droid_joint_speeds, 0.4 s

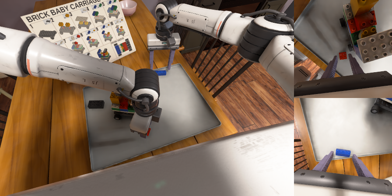R joints 80 22 -88 54 -97 83 -138, 603 -202 811, 0 0 -100, 18 98 0, 76. L joints 96 -2 -114 103 -89 65 161, 315 -57 797, 0 0 -100, 85 -53 0, 44. Torso joints 333. Base. Head -14 57. Camera 138 -17 1289, 53 -13 -84, -24 -97 0

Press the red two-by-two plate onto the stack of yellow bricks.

[0.00, 0.00, 0.00, 0.00, 0.00, 0.00, 0.00, 0.41, -0.08, -0.03, -0.07, -0.06, -0.08, -0.05, 0.00, 0.66, 0.000, 0.000, 0.000, 0.000, 0.00, 0.00]
